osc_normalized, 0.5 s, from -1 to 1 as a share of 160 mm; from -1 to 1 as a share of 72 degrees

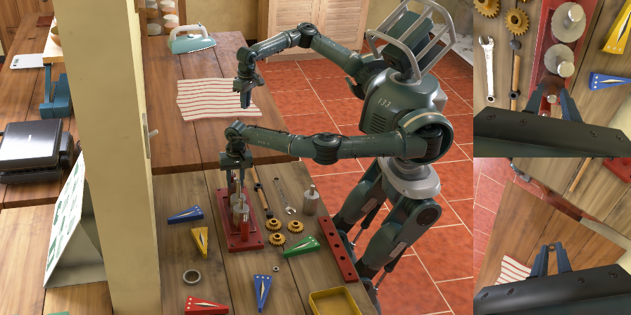R 504 -335 219, 0 0 -100, 74 67 0, 16. L 611 32 122, 1 1 -100, 100 0 1, 33. Base. Camera 876 1459 1269, -15 -80 -58, -98 18 1

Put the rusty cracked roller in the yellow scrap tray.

[0.000, 0.000, 0.000, 0.000, 0.000, 0.000, 1.00, 0.001, -0.001, -0.002, 0.000, 0.001, -0.005, 1.00, 0.000, 0.000, 0.000]
